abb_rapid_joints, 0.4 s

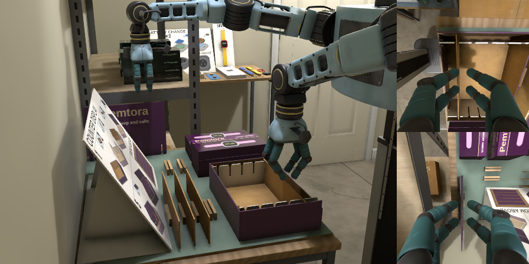R joints 105 28 -117 36 -66 89 96, 627 -344 242, 0 0 -100, 2 100 0, 15, tips 19 -16 131, 19 15 130, -19 15 131, -19 -15 131. L joints 106 38 -118 126 -90 68 83, 353 106 121, 0 -1 -100, 100 -2 0, 12, tips 19 14 131, 19 -14 131, -19 -14 131, -19 14 131. Torso joints 735. Base. Camera 749 890 525, -22 -92 -34, -97 24 -2
T_ROB_R: MoveAbsJ [104.9,28.0,-117.0,36.0,-66.5,89.1,95.7], vmax, fine, tool0;
T_ROB_R: g_MoveTo 14.7;
T_ROB_R: Set_thumb [18.6,-15.7,131.0];
T_ROB_R: Set_index [18.6,15.2,130.5];
T_ROB_R: Set_middle [-18.6,15.1,130.7];
T_ROB_R: Set_ring [-18.6,-15.4,130.7];
T_ROB_L: MoveAbsJ [106.0,38.2,-117.9,125.9,-90.2,67.9,83.5], vmax, fine, tool0;
T_ROB_L: g_MoveTo 11.6;
T_ROB_L: Set_thumb [18.6,14.1,130.7];
T_ROB_L: Set_index [18.6,-13.8,130.7];
T_ROB_L: Set_middle [-18.6,-14.0,130.9];
T_ROB_L: Set_ring [-18.6,13.6,130.7];
Set_torso [735.2];
Set_base [0.0,0.0,0.0];

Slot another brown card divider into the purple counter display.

T_ROB_R: MoveAbsJ [104.8,28.2,-117.1,36.3,-66.5,88.8,95.8], vmax, fine, tool0;
T_ROB_R: g_MoveTo 14.9;
T_ROB_R: Set_thumb [18.6,-15.5,131.1];
T_ROB_R: Set_index [18.6,15.1,130.5];
T_ROB_R: Set_middle [-18.6,16.0,130.8];
T_ROB_L: MoveAbsJ [101.8,30.4,-114.3,98.0,-82.0,70.4,62.9], vmax, fine, tool0;
T_ROB_L: g_MoveTo 12.5;
T_ROB_L: Set_thumb [18.6,14.8,130.7];
T_ROB_L: Set_middle [-18.6,-14.9,130.9];
T_ROB_L: Set_ring [-18.6,14.5,130.7];
Set_torso [737.6];
Set_base [-0.1,0.1,0.0];
